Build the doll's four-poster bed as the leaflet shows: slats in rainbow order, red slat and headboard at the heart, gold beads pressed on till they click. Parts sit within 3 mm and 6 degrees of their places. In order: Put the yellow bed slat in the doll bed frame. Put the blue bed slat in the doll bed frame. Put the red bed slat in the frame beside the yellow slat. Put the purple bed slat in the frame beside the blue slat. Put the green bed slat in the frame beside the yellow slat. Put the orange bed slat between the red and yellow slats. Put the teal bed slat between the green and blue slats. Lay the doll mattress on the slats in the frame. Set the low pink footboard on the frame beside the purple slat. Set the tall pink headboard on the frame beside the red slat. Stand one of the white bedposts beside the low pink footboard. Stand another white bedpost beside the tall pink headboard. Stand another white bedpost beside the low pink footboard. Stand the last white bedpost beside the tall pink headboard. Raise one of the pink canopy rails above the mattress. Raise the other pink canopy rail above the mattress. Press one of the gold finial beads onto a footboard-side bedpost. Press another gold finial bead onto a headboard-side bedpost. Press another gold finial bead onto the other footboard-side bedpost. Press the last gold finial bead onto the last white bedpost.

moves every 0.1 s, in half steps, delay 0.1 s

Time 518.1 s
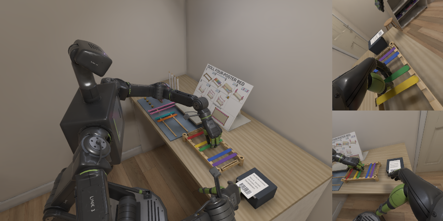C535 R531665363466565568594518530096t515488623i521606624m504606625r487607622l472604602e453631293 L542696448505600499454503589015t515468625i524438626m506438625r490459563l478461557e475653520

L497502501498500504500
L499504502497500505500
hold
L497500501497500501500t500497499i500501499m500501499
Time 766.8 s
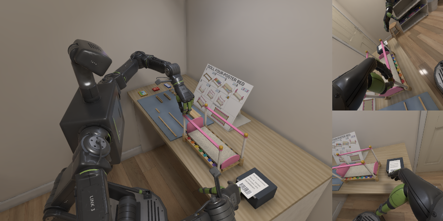C535 R531665363466565568594518530096t515488623i521606624m504606625r487607622l472604602e454630293 L509657470502600496446505584011t516469625i524444625m506440626r490459559l479460554e447613549

Lt499502500r500502504
Li500498501m500501500l500500502
Lm500501500r500500502
Lr500500502l500500502
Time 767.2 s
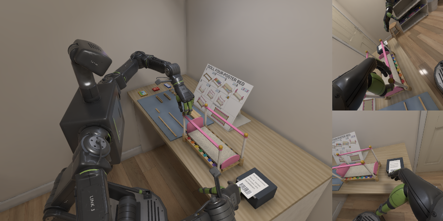C535 R531665363466565568594518530096t515488623i521606624m504606625r487607622l472604602e454630293 L509657470502600496446505584025t515473625i524434625m506433625r490461563l479460556e447613549

hold
Lr500500502
Lr500499501l500501501
Ll500501502
L497496501l500501501
L497480501
L499462502t500505500i500494500m500495500e499480497
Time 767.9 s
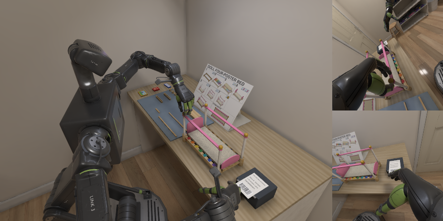C535 R531665363466565568594518530096t515488623i521606624m504606625r487607622l472604602e454631293 L509656470502600496446504584024t515473625i524434626m506434625r491460566l478461559e447613549

L499444502t500517500i500483500m500483500
L494434506i500483500m500483500
L480434525
L462440545502498501500
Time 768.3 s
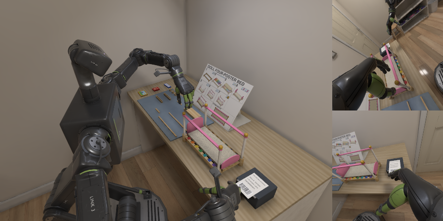C535 R531665363466565568594518530096t515488623i521606624m504606625r487607622l472604602e454631293 L508644471502600496446505584054t515488625i524418626m506418625r491460566l478461559e447609549

L447462565
L439486576503500504500
L441496573503500504500
L448498563
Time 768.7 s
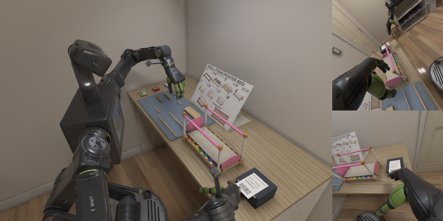C535 R531664363466565568594518530096t515488623i521606624m504606625r487607622l472604602e453631293 L497637486501600497446503584059t515490625i524416626m506416625r491460566l478461559e433611554

L460498549
L472498535503500504500
L485498519
hold
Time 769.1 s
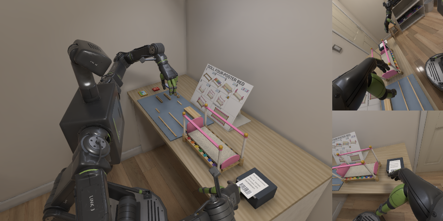C535 R530664363466565568594518530096t515488623i521606624m504606625r487607622l472604602e454631293 L489637495500600498445502584059t515490625i524416626m506416625r491460566l478461559e421615556

hold
hold
hold
hold
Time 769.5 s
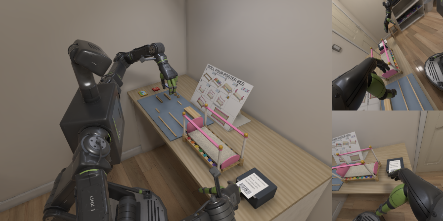C535 R531665363466565568594518530096t515488623i521606624m504606625r487607622l472604602e454631293 L489637495500600499446501584059t515490625i524416626m506416625r491460566l478461559e420616556

hold
hold
hold
hold
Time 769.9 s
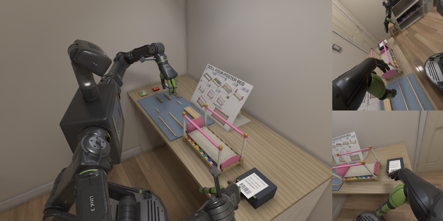C535 R531664363466565568594518530096t515488623i521606624m504606625r487607622l472604602e454631293 L489637495500600499445501584059t515490625i524416626m506416625r491460566l478461559e421616556

hold
hold
hold
hold
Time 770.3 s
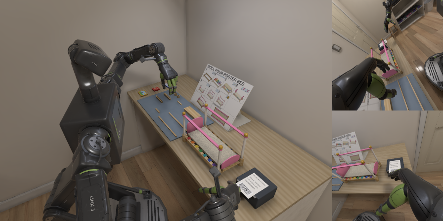C535 R531665363466565568594518530096t515488623i521606624m504606625r487607622l472604602e454631293 L489637495500600499445501584059t515490625i524416626m506416625r491460566l478461559e421616556

done
